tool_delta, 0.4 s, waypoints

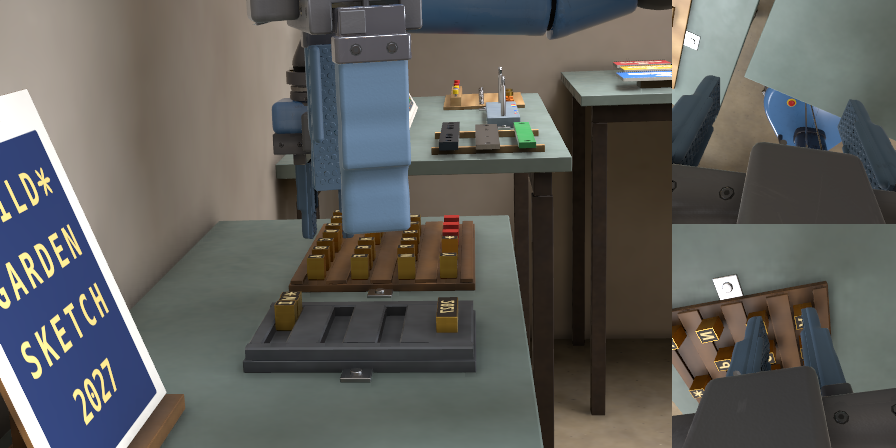R -18 238 1065, 0 100 -1, -99 0 12, 28. L 5 97 521, 0 100 0, -14 0 99, 94. Base. Camera 1125, -1 22 98, 100 5 0

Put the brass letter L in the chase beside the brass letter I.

R399487499500499500500 L500500500 B500500500
